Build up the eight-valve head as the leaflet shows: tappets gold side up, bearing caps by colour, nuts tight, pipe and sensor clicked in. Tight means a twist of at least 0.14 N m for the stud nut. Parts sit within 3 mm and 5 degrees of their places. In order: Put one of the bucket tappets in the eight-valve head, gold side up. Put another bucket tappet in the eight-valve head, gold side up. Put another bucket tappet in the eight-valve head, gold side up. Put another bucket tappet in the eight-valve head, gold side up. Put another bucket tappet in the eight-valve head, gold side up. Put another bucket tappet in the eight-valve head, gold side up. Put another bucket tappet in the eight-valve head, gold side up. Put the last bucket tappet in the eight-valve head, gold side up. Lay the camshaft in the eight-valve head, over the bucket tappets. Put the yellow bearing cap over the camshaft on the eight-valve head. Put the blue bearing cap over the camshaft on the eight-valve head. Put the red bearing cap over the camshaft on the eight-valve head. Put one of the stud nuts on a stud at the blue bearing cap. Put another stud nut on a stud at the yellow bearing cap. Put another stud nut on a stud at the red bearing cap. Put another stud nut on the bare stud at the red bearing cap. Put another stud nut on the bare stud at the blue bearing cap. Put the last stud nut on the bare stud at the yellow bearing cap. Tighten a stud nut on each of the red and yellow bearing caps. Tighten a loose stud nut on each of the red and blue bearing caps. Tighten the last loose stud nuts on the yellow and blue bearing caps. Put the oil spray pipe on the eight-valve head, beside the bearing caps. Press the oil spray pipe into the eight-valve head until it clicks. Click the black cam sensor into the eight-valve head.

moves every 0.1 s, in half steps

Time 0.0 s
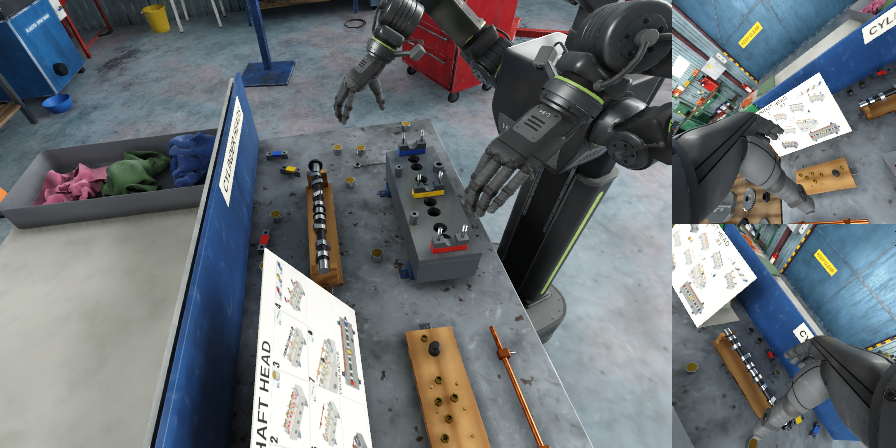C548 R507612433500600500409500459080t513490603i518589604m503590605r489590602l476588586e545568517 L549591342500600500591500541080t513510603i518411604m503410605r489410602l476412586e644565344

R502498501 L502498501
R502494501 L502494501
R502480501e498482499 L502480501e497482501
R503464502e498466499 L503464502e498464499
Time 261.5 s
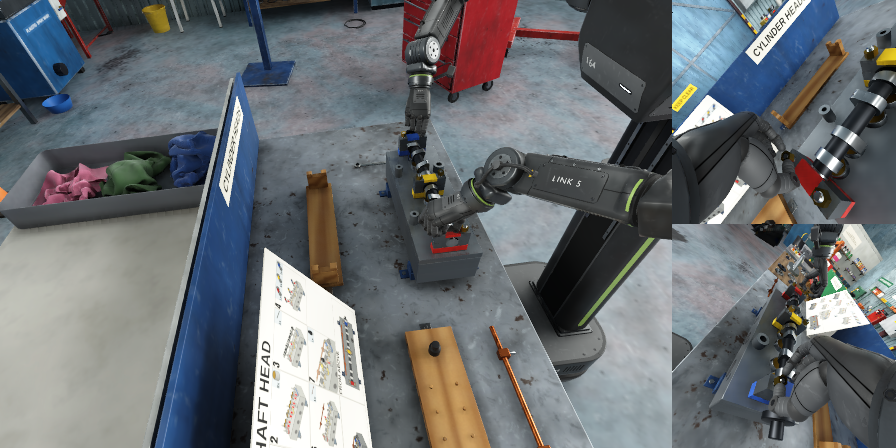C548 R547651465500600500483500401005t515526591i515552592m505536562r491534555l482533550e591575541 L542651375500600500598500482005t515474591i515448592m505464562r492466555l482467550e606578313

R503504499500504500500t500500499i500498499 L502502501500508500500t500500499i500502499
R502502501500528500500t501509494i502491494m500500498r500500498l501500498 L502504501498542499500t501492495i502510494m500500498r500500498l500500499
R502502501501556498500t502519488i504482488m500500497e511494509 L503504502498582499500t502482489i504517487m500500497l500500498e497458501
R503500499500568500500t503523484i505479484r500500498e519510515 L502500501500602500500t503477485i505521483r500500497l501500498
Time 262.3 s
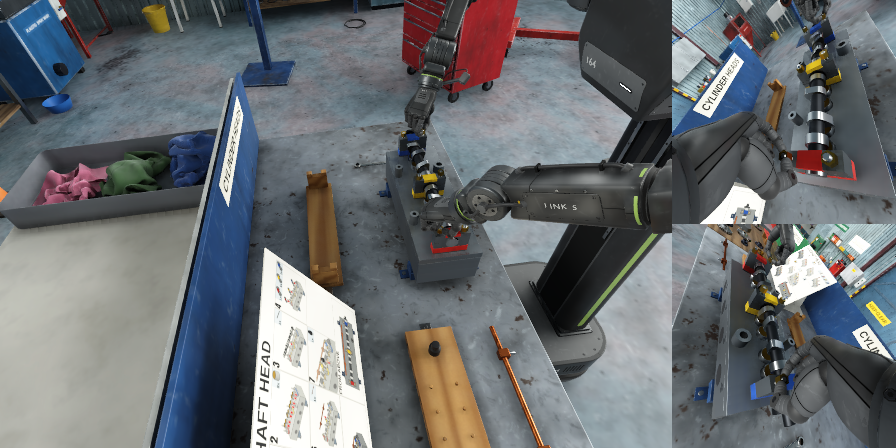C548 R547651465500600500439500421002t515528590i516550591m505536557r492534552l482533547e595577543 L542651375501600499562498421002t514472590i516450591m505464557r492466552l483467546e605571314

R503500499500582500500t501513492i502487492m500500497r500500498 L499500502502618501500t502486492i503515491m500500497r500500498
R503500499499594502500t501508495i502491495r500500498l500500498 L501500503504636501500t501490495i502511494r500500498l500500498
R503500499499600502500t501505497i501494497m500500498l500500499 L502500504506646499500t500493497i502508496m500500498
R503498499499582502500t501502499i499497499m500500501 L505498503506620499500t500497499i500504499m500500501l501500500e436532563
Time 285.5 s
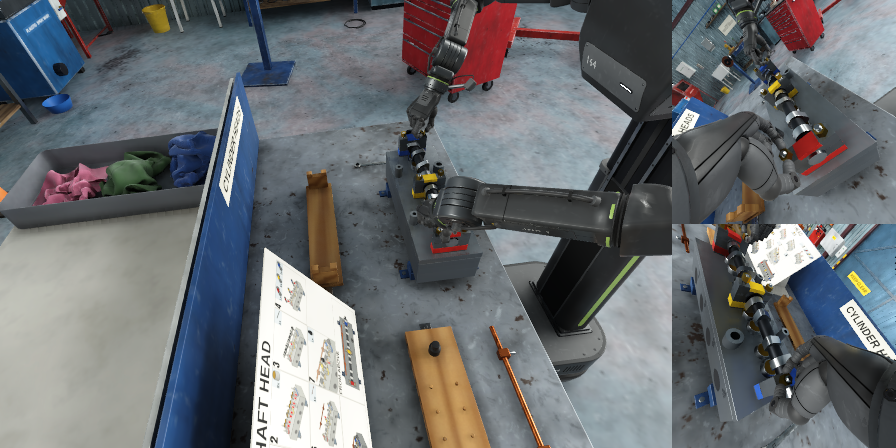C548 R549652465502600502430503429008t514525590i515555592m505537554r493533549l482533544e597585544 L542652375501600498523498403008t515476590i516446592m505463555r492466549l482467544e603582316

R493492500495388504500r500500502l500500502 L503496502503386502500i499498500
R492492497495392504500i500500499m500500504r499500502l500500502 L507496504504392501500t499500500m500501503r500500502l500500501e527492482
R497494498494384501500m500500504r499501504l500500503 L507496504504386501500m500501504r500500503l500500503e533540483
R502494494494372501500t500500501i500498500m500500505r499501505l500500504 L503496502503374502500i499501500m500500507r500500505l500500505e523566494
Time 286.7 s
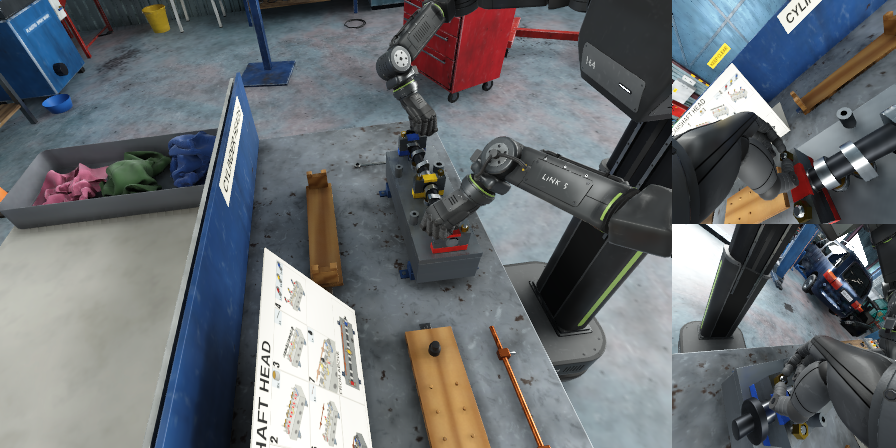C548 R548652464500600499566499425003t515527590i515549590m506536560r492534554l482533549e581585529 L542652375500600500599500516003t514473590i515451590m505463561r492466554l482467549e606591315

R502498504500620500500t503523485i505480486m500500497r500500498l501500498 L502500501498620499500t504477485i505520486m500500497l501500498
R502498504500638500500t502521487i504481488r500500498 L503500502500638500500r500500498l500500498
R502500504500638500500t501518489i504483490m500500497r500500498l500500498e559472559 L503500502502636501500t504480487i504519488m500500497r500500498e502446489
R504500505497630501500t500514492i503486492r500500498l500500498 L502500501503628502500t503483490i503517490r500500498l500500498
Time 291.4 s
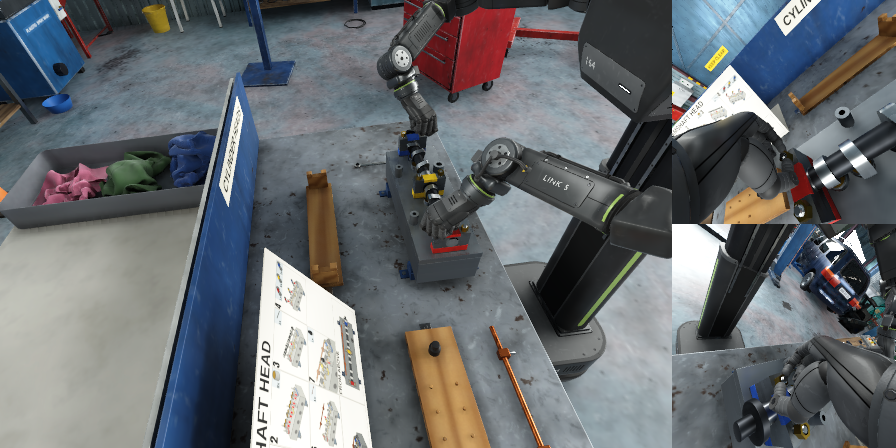C548 R548652465500600499567499425003t515527590i516549590m506536560r491534553l482533549e581585529 L542652375500600500599500517003t514473590i515451590m506464562r492466555l482467550e606592316

R502498501502616501500t503524485i504480486m500500497r500500498l501501498e558484565 L502500501498618499500t504476483i505521484m500500497e534458467
R501498503500636500500t503522486i504481488r500500498 L503500502500636500500t504476484i505521485m500500497r500500498l500500498
R501500503498638499500t503517490i503485491m500500497r500500498l500500498 L502500501502636501500t503479486i504520487m500500497r500500498e503446488
R502500504497630501500t502513492i502488494r500500498l500500498 L502500501503628502500t503482488i504518489m500500497r500500498l500500498
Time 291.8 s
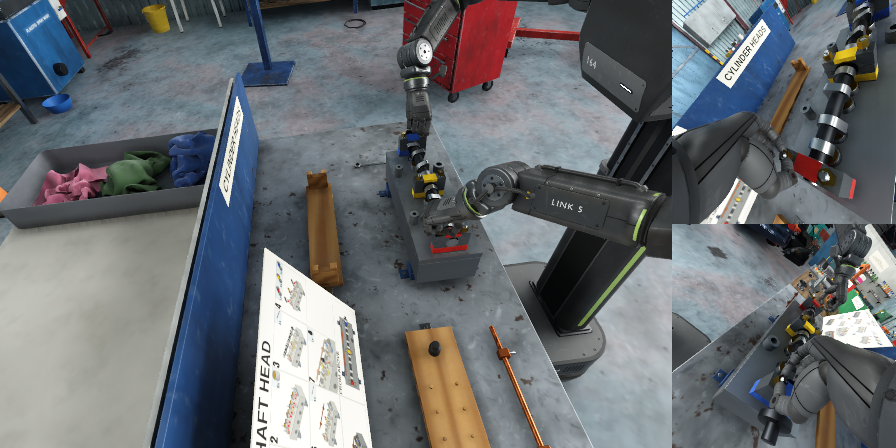C548 R547652465500600502496502400002t515528591i516549591m506536556r492534551l482533546e590581539 L542652375502600499582497443002t514471590i515450591m506464557r492466552l482467547e610585311

R505500503497622501500t501509495i501492496m500500497r500500498 L500500500502620504500t502487492i503515492r500500498l501499498
R507500500496620499500t500505497i501495498r500500498l500501498e540518529 L500500500502618504500t501492495i502511495m500500497r500500498
R507498500494620501500t499503498i500496498r500501498e535546519 L499498502502622504500t500496497i501508497r500500498l500500498
R506498499496628502500i501494498m500501499 L501498503504630501500t500497498i501506498m500500498r500500498l500500498
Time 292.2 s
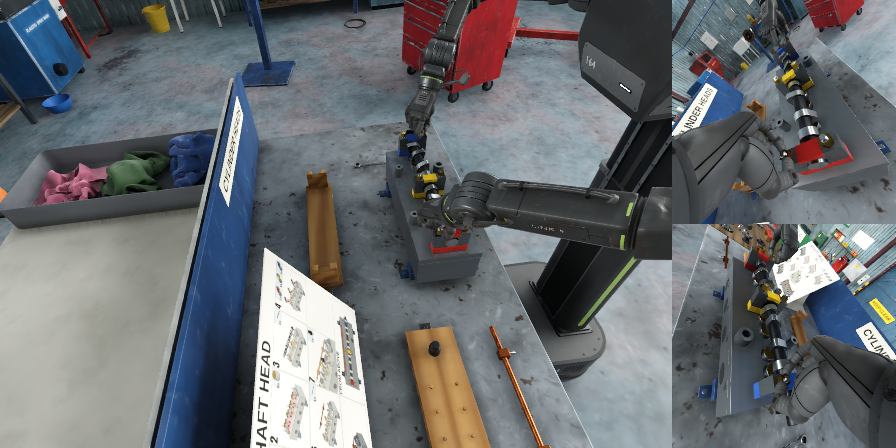C548 R548652465502600502442503419002t514529589i515551591m506536554r492534549l482534544e596582544 L542652375501600498538497407002t515472590i515450591m506464555r492466550l482466545e606584314

R502496501498640506500t501505498i502490496l500501499 L503498502504638501500t500498499i501505498m500499499r500499498e425524565
R499494502497626508500t501502499i501494498 L505496503506624499500t500499499i501502499r500499500
R499494502497592508500t500499500i500499499m500499501r500499501l500500501 L505496503506590499500t500500501i500501500m500500501r500500501l500500501
R500494500497528505500t500499500i499501499l500499501 L503496502503526499500t500501500i500499500e479500520
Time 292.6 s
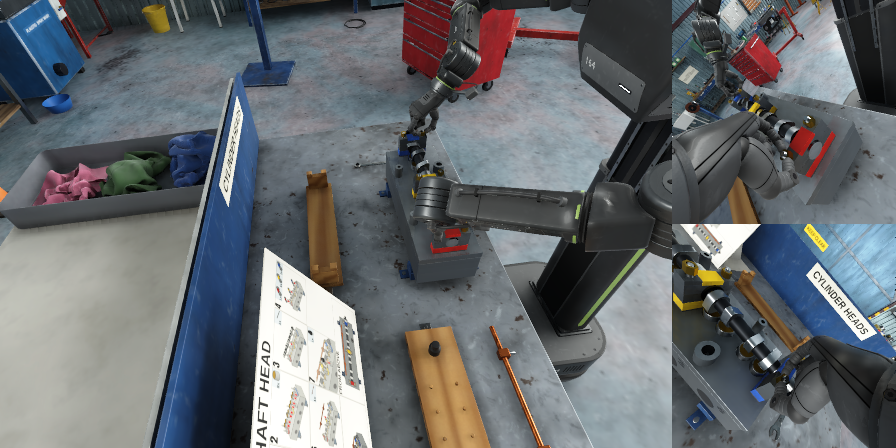C548 R548652466501600501403501476003t515527590i515551592m506537554r492534549l482534544e595590542 L542652376500600500469500405004t515473591i515450592m506463554r492466549l482466544e596587323

R501496498499454502500t500498500i500503500 L503498499500452500500t500502500
R504498498500400500500t500498500i500503500 L502498497500400500500t500502499i500498499e551480450
R503498499499378502500t500497500i500503500 L502498497502378501500t500503500i500497500
R501496498496376502500i500503500m500500501r500500501l501500501e496448507 L502498497503376502500t500503500i499496500
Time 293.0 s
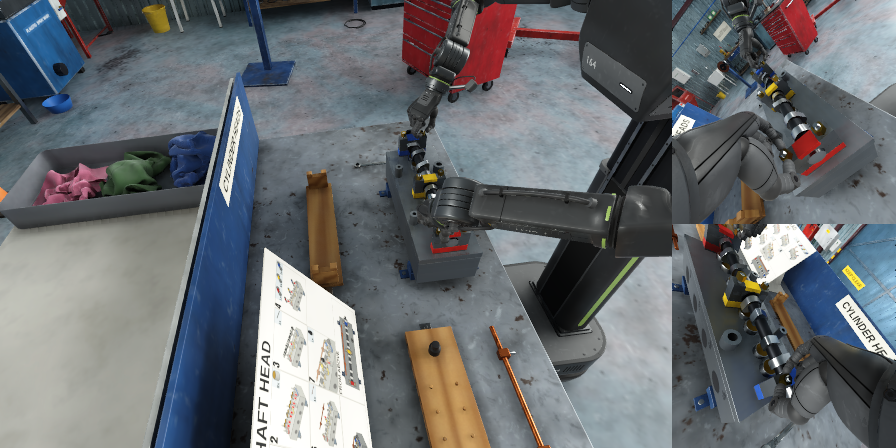C548 R549652465502600502426503433008t514525590i515554591m506536554r492534549l482534544e598587544 L542652375500600498517498402008t515476590i515447591m506463555r492466549l482466544e602585317

R496494499495382504500 L503498499503380502500
R492494497495388504500m500500503r500500502l500500501 L502496501503388502500
R492494497496390502500i499500500m500500505r500500503l500499502 L505496503504390501500m500500502r500500502l500500501e527494482
R496494495496382502500t500499501i499500500m500500505r500500503l501498502 L507496504504384501500t499500500m500500505r500500503l500501503e524532489
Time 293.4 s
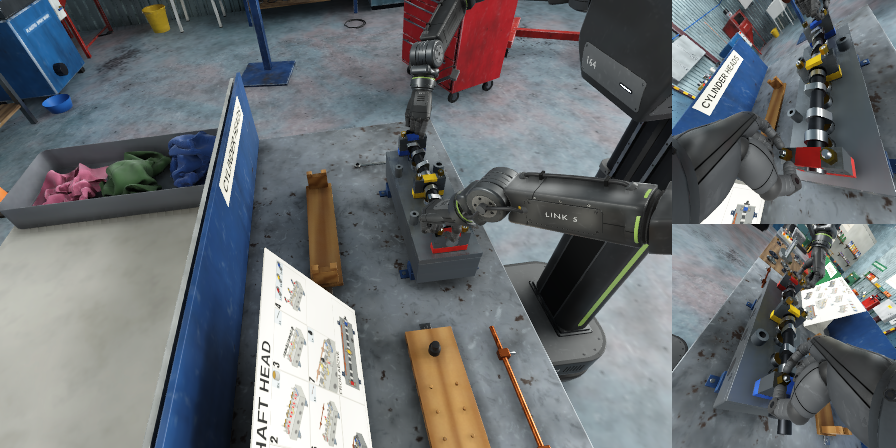C548 R548652466500600502480502402009t514524590i515556592m506536558r492534552l482533546e594582543 L542652375502600498572497431010t515477590i514445591m506464556r492466550l482466545e608580312

R502494494494370501500t500501501i500498500m500501505r500500504l501499504 L503496502503372502500t499498500i500502500m500500507r500500506l500501505
R504494493496360499500t500504501i501495500 L498494499503358507500t499495500i500505500
R506494494494356498500e426520419 L495492497502354508500
R506494494497386498500t500504500i500496500e439508430 L495492497502382508500i500499500
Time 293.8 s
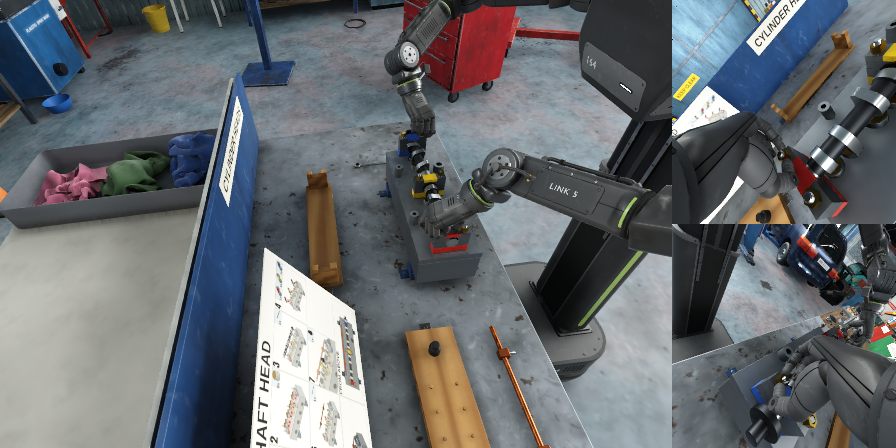C548 R548652465500600500553500415005t515526591i515551592m506537562r492534555l483532550e585585534 L543652375502600500600498498005t514473590i515448592m506464562r492466555l482467550e609588313

R505496496497426498500t500502498i500497498e457498449 L498494496500422507500i500499500
R504496498500466500500t501513492i502488492m500500498r500500498l500501499 L502496497499464504500t501499498i501505498
R504498498502498501500t503522485i505481485m500500497l500500498 L501496498499498502500t502487493i503516492m500500498r500500498l501500499
R503498499502546501500t504524484i505480484r500500497 L503498499498546499500t503478485i505522484m500500497l501500498
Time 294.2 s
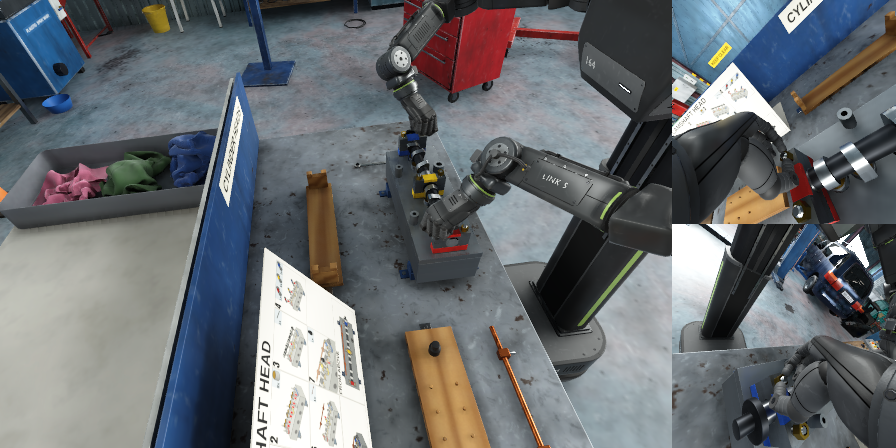C548 R548652465500600499568499426003t515528590i515549590m506537560r492534553l482533548e580585528 L542652375500600501598500518003t514473590i516451590m506464561r492466555l482467549e606591316

R502498501502592501500t503523485i505479485m500500497l501500498 L502500501498592499500t504476484i505521484r500500497
R502498501500624500500t502522486i504480487r500500498l501500498e563484568 L502500501498624499500t504476485i504520486m500500497l500500498e530456470
R503500502500638500500t502519488i504482489m500500497r500500498 L503500502500638500500t504478487i504519488r500500498l500500498
R502500504500636500500t501515491i503486492r500500498l500500498 L502500501502636501500t504480488i504518489m500500497r500500498e494442494
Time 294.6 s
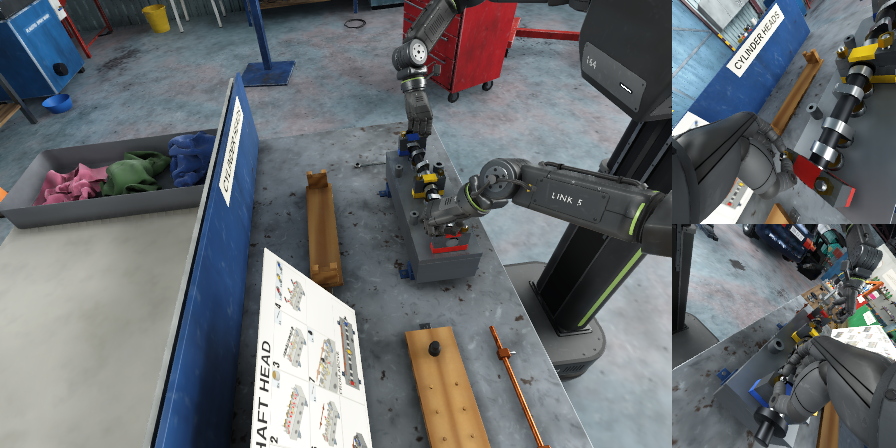C548 R547652465499600502509502400002t516528591i515549591m506537557r492533551l483533546e588583537 L542652375503600499589497454002t513472590i515450591m506463557r492466552l482467547e610585312

R505500503497630501500t500511493i502490494m500500497r500500498 L500500500502626504500t503485491i503515491r500500498l501499498
R506500502496622499500t499506496i501494497r500500498l500500498e539494531 L498500499502618504500t503490494i502512494m500500497r500500498
R507500500494620501500t498504498i501495498m500500498r500501498l500501498e540528527 L498500499502618504500t502494497i501508497r500500498l500500498
R507498500494622501500m500500498 L499498502505622503500t502497498i501505498m500500498r500500498l500500498
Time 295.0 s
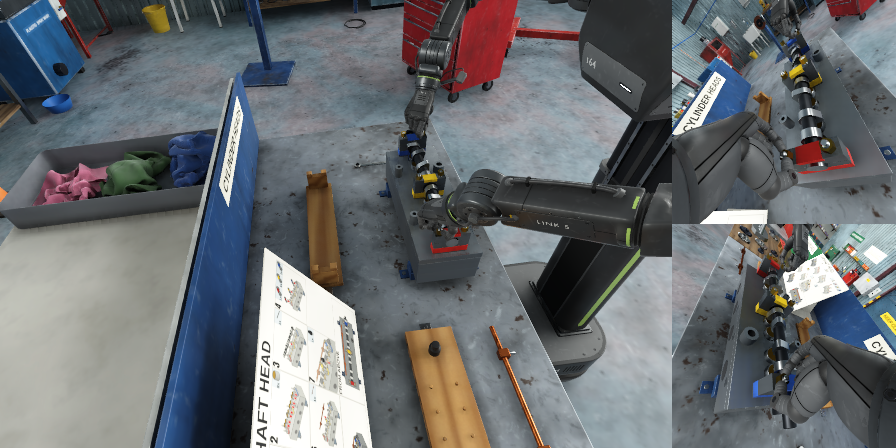C548 R548652466501600502452503412002t515529589i515551591m506537554r492534549l482533544e595581543 L542652375501600497548497412002t515472590i515450591m506463555r492466550l483466545e607582313

R503498499497632505500t500506498i501490496m500501498 L502498504506632502500t501498499m500499498r499500498
R500494500498640506500t501506497i501489494m500501499l500501500 L504498505506638499500i501504498m500499499e426522568
R500494500497618508500t501502499i501495498m500500501 L505496503506614499500t499499500i500502499r500499500
R500494500494578508500t500499500i501500500l500499500 L503496502506574499500t499500500i500501500m500501501r501500501l500500501
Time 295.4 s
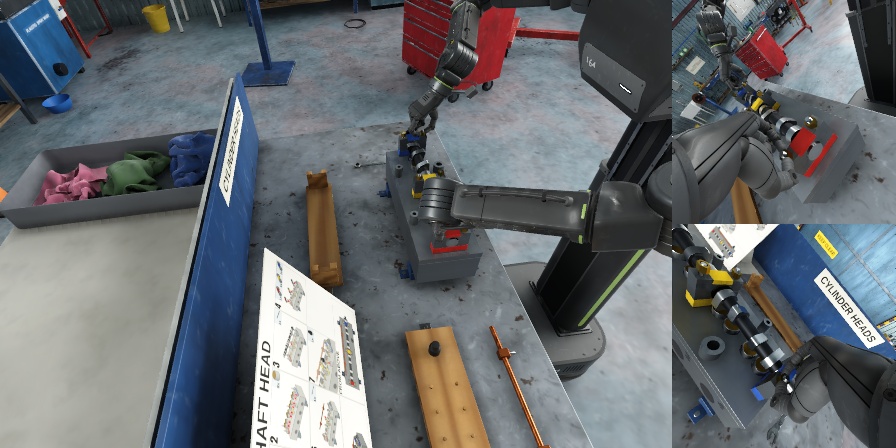C548 R548652466501600502404502471003t515529590i515550592m506538553r492534548l482534543e596589542 L542652375500600499474499403003t515472590i515450591m506463553r492466548l482466543e597586322

R501494498497504505500t499499500i500502500l500499500 L503496502503504499500t500501500i500499500
R502496497499434502500t500498500i500503500 L503498499500434500500t500502500i500498500e535490466
R502498497500390500500t500498500i500503500 L501498498500392500500t500502500i500497500
R501496498497376501500t500497500i500504500 L502498497502376501500t499504501i499496500
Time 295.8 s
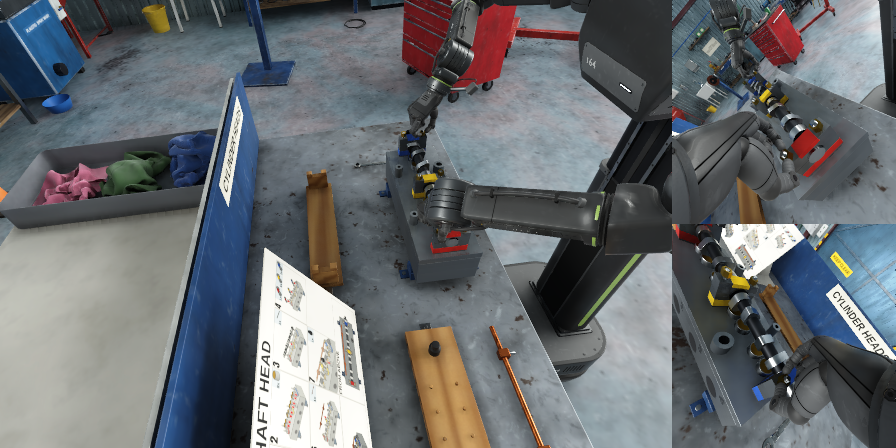C548 R548652465502600502418503442007t514526590i515554592m506537554r492534548l482533543e597588543 L542652375500600499505499400006t515474590i515447592m506464554r493466549l482466544e600585319

R500494500496376502500m500499501r500500501l500500501 L502498497502376501500t499503500m500500502r500500502l500500501e553460453
R496492499493382503500t500498500i499502500m500499504r500500503l500500503 L503496499503380502500m500500505r499500502l500501503
R494494498493388503500m500500505 L503496502503386502500i500499500m500500505r499499504e530476477
R495494497493386503500t500499501m500500505l500501503 L506496506504386501500m500500505r499500503l500500503e531522482
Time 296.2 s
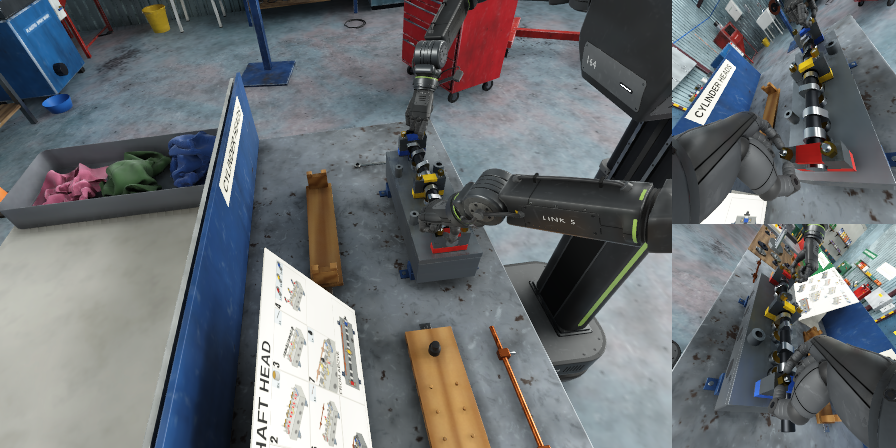C548 R548652466501600502470502404010t514524590i514556592m506537558r492534551l482533546e595582543 L542652374501600498565497424010t514477590i514445592m506464559r492466552l482467547e607579313

R499494494494376501500m499500504r499500503l500500503 L505496503503376502500m500500504r500500504l500500502e529556488
R503494492494364501500t500504501i500495500m499500504r500500505l501499504 L501494498502364504500t500496501i500505500l500500503
R506494492496354499500i501495500e424518423 L496492495502354508500
R504494493496366499500i501495500m500500501r500500502e426512419 L495492497502362508500
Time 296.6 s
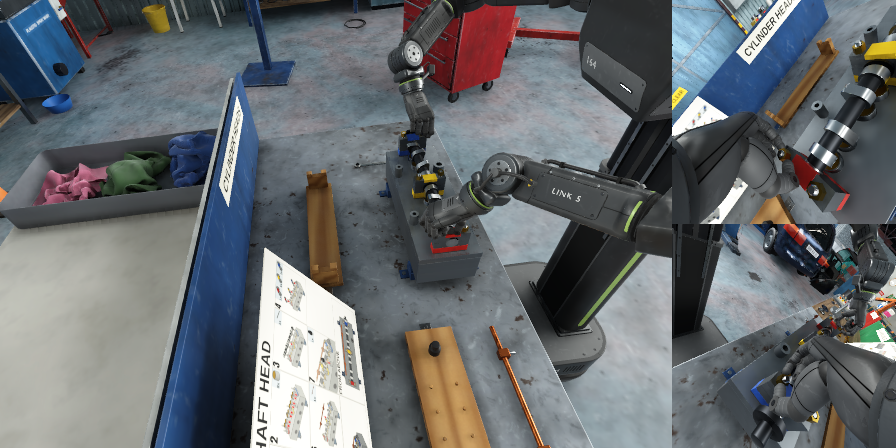C548 R548652465500600501543501410005t514526591i515552592m505536562r492534555l482533550e587585536 L543652375503600500599497487005t514474591i515447592m506464562r492466555l482467550e610587312

R503496495497400498500t500499500i500498500e446500437 L497494498500398507500t500498500i500500499
R503496495498442499500t501503497i501495497m500500499r500500499l500500499 L499496497499440504500t500500499
R504496498500480500500t502513492i503487492m500500498r500500498l500500498 L502498497498478503500t501494496i502509496r500500499l500500499
R504498501502516501500t503522486i504481485m500500497r500500497 L503498499499516502500t503483489i504518489m500500498r500500497l500500498
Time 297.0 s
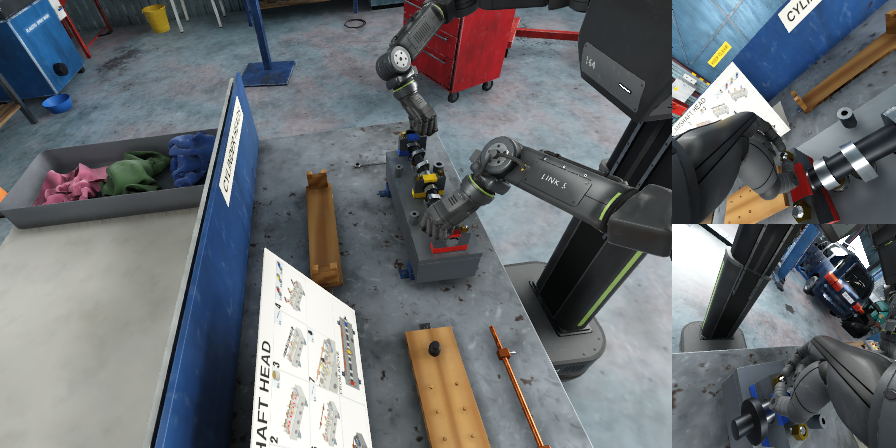C548 R548652464500600499569499428003t515527590i515549590m505536561r492534554l482533549e580585528 L542652375500600500598500520003t515473590i516451590m506464562r492466555l482467550e606592316

R503498502502566501500i504482487l501500498 L502498501500564500500t504475482i506523482m500500497l501500498
R503498502502606501500t503522487m500500497r500500498l501500498e553486562 L502498501500606500500t503478485i504519486l501499498
R503500502500632500500t503520488i504482489r500500498 L503498502500632500500t504480488i504517489m500500497r500500498l501499498
R502500504500638500500t502517490i503485491m500500497r500500498l500500498 L503500502500638500500m500500497r500500498e508444484
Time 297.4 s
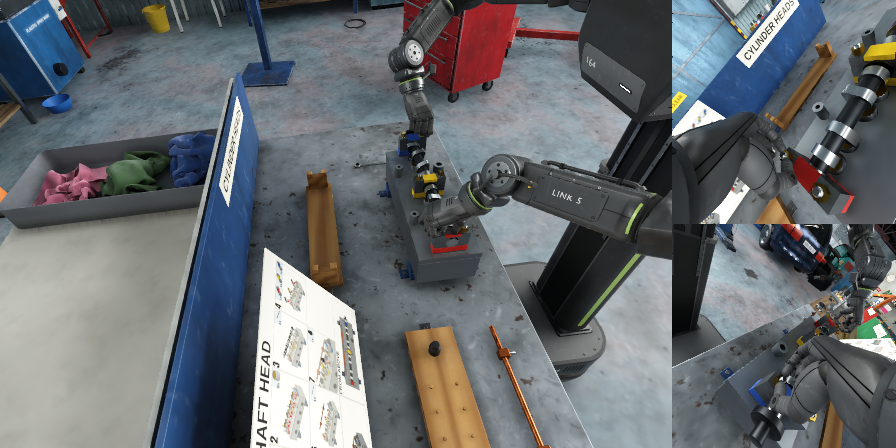C548 R547652465499600501530501405002t515528590i516549591m505536558r492534552l483533547e587583536 L542652375502600500597498474002t514472590i515451590m506464559r492466552l483466547e610588312

R502500504497634501500t502514492i503487493r500500498l500500498 L502500501501632503500t503484490i503516490r500500498l500500498
R505500503496626499500t501511494i502490495m500500497r500500498 L500498500502622504500t503489493i503513493m500500497r500500498l500500498
R508500503494620501500t501508496i502492496r500500498l500500498e540508529 L500498500502618504500t503493495i502510495r500500498
R509500501494620501500t500506497i501493497m500500498r500501498l500501498e539544521 L499498502503620502500t502495496i501508496m500500497r500500498l500500498
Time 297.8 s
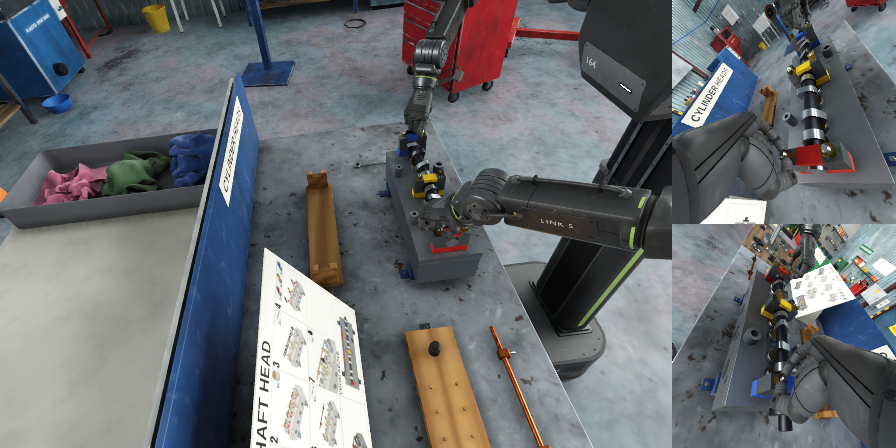C548 R547652466501600502453502412002t515529590i516550591m505536554r492534549l482533545e595580543 L542652375501600498550497413002t515472590i515450591m506464555r492466550l482466545e608582312

R507500500496626502500t500505498i501493497m500501498 L501496503506626502500t501496498i501507497m500499498r500499498
R504498501497636505500t501506498i501490495 L502496504506636502500t501494497i502508496e431526560
R501494498496632507500t502507497i503487493r499501499l500501499 L505496503507630500500t501491496i503512494l500499499
R500494500496596507500t502508496i503486492 L505496503504594501500t501490495i503513493r499499499e442506555
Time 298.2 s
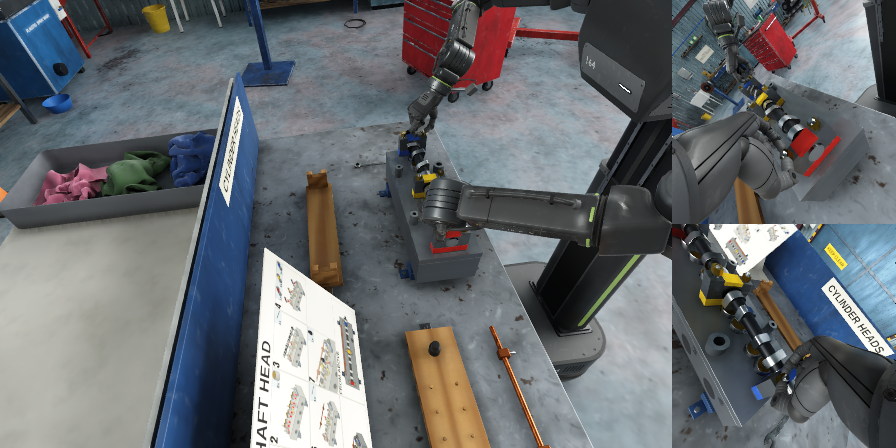C548 R548652466502600501407502463002t514529589i517550592m505537553r492535548l482534543e597589543 L542652375500600499481499402003t515472589i515450591m506463553r492465548l482466543e599586320

R501494498496554507500 Lt501488495i503515493
Rt501508497i499489494r500501499l500501500 Lt501488495i503513493
Rt501508497i501491495 L504496501t501489495r500499499
Rt501507497 Lt501491496i502510494
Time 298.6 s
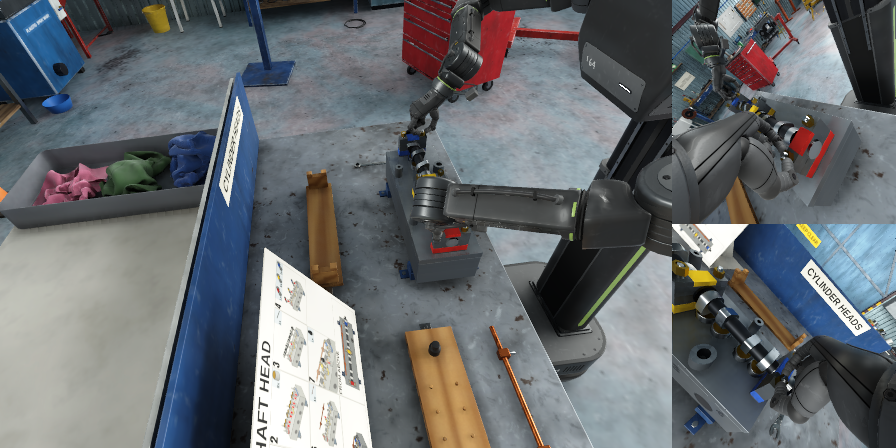C548 R548652466499600500402499478003t515528590i515549592m505537553r492536547l482535543e596592541 L542652376500600500467500405003t515472590i515451592m506463553r491464547l482465543e595586324

R503496499t501505498i502493496 Lt501494498i502507496m500499499
Rt500503499i501495497 Lt500496499i501505497
Rt500502499i501496497 Lt500498499i501504498
Rt500501499m500500501r500500501 Li500503498m500501502r500500501l500500501
Ri500497498m500500502l500499501 L504498498t500499499m500501503r500501502
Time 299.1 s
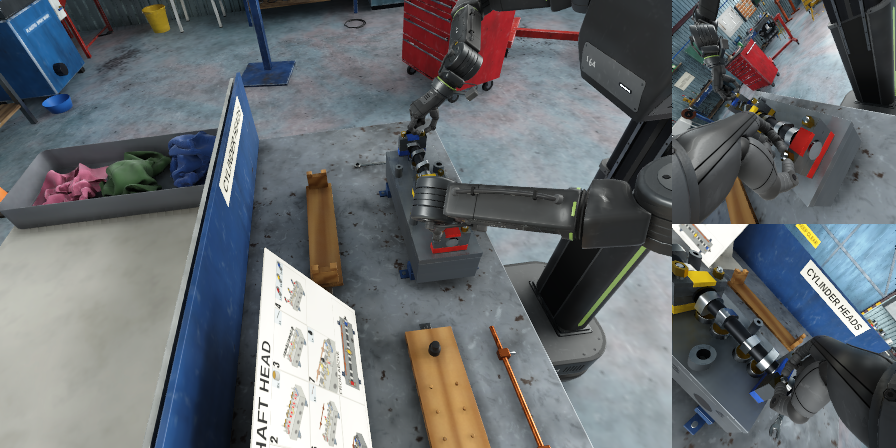C548 R548652466499600500402499478003t514528590i515549592m505537553r492536547l482535543e596592541 L542652376500600500467500406004t515473591i515451592m506462552r491464547l482465543e595586324

Rt501502499i501496497r500499502 Li500502499m500501504r500501503l501501502
Rt501505498i501494496r500500501 Lt500498499r500501503l501501502
Rt501507498i502493496m500500499r500500499 Lt501496499i501504498
Rt501508497i502492496l500501499 Li501506497m500500499r500500499
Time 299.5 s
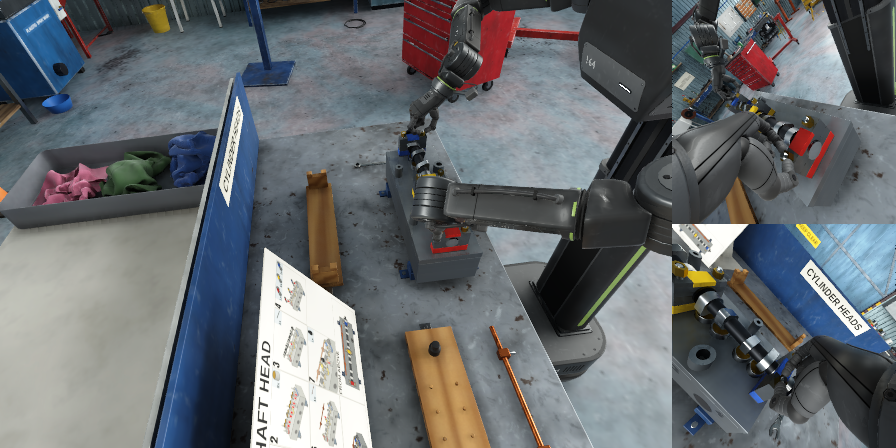C548 R548652466499600500403499478003t515527590i515549591m505537554r492536548l481534544e596592541 L542652376500600500467500405004t514473591i515451592m506463556r492465550l482466545e595586324

Ri502491495 Ll500499499
Lm500500498l500500499
R504500498500504500500t500503499i500496498 L503498499500506500500t500498499i500502499m499500500r499500500
R504500498500508500500t500499500i499500500l500499501 L503498499500510500500t500500499i500499500m500500501r500500501l500501501
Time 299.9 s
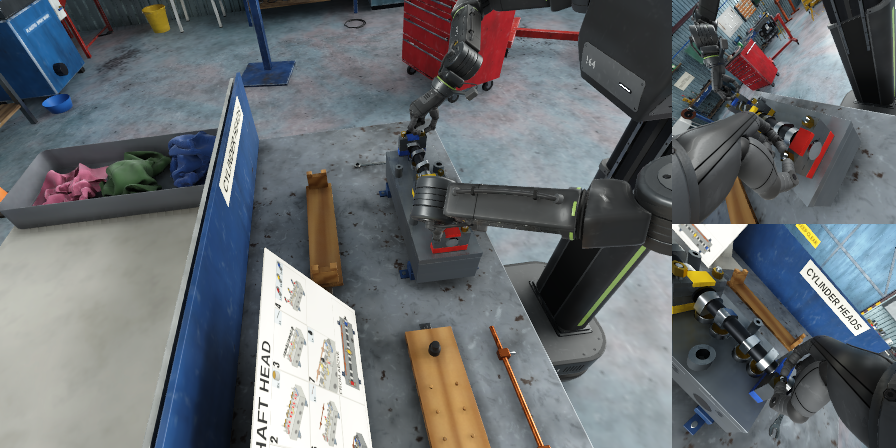C548 R548651466499600500402499478003t515528590i517549591m505537553r492536547l481535543e596592541 L542652376500600500467500406003t515473591i515451592m506463555r492465549l482466545e595586324

R504502498501476498500i499501500 L504500498500478500500t500501500
R504502498501428498500t500498500i500502500 L502500497500428500500t500502500i500498500
R503500499501390498500t500497500i500503500 L502500497500390500500t500503500i500498500e561482442
R501498498499376502500t500496500i500504500e508448517 L502498497502374501500t500504500i500496500
